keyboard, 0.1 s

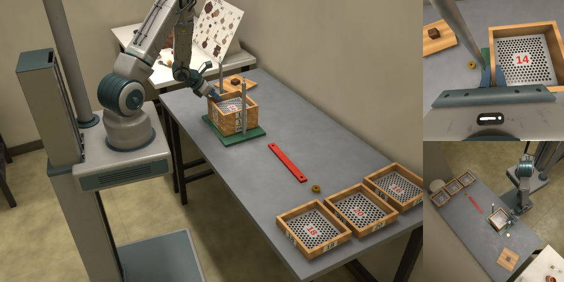R -13 830 1453, 63 73 28, 41 0 -91, 10. Base. Camera 950, -3 59 81, 100 5 0

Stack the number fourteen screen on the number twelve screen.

> f1 s1 z18
